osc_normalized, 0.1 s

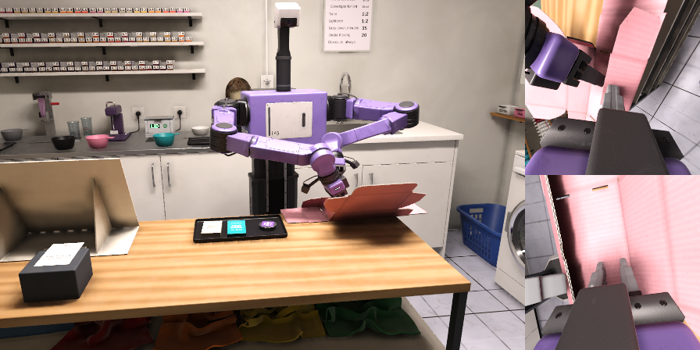R 536 61 880, 5 42 -90, 99 -10 1, 28. L 456 67 911, 64 -18 -75, -76 3 -65, 0. Base. Camera 1702 -527 1384, -93 24 -28, 26 97 -1

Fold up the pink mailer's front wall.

[0.000, 0.000, 0.000, 0.000, 0.000, 0.000, 0.40, -0.077, 0.006, 0.025, 0.011, 0.027, 0.000, 1.00, 0.000, 0.000, 0.000]
